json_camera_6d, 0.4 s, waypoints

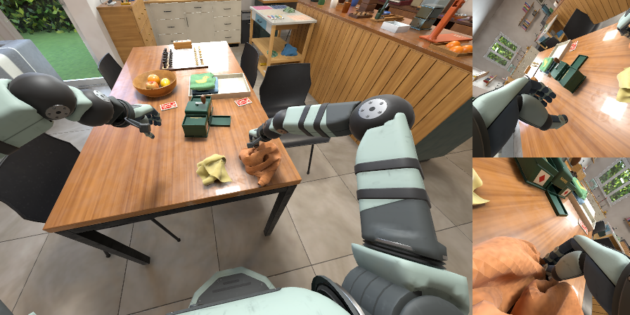R 76 -50 755, -1 64 77, -36 -72 60, 0, tips 12 30 104, 18 41 105, 4 41 105, -11 39 103. L -257 -90 532, 2 51 86, -11 86 -50, 38, tips 12 -14 105, 17 -64 105, 4 -65 106, -10 -64 102. Base. Head -10 50. Camera 1312, 0 -64 -77
{"right": {"position": [0.076, -0.050, 0.755], "rotation": [-0.932, 0.274, -0.238, -0.363, -0.715, 0.597], "gripper": 0.000, "thumb": [0.012, 0.030, 0.104], "index": [0.018, 0.041, 0.105], "middle": [0.004, 0.041, 0.105], "ring": [-0.011, 0.039, 0.103]}, "left": {"position": [-0.257, -0.090, 0.532], "rotation": [0.993, 0.086, -0.078, -0.114, 0.857, -0.502], "gripper": 0.038, "thumb": [0.012, -0.014, 0.105], "index": [0.017, -0.064, 0.105], "middle": [0.004, -0.065, 0.106], "ring": [-0.010, -0.064, 0.102]}, "base": [0.000, 0.000, 0.000], "head": [-0.175, 0.872]}

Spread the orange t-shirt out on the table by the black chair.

{"right": {"position": [0.077, -0.046, 0.757], "rotation": [-0.932, 0.274, -0.239, -0.363, -0.714, 0.598], "gripper": 0.000, "thumb": [0.018, 0.066, 0.083], "index": [0.015, 0.020, 0.093], "middle": [0.004, 0.029, 0.098], "ring": [-0.011, 0.039, 0.102]}, "left": {"position": [-0.257, -0.090, 0.532], "rotation": [0.993, 0.086, -0.077, -0.114, 0.857, -0.502], "gripper": 0.037, "thumb": [0.013, -0.014, 0.105], "index": [0.018, -0.065, 0.105], "middle": [0.004, -0.065, 0.106], "ring": [-0.010, -0.065, 0.102]}, "base": [0.000, 0.000, 0.000], "head": [-0.175, 0.872]}
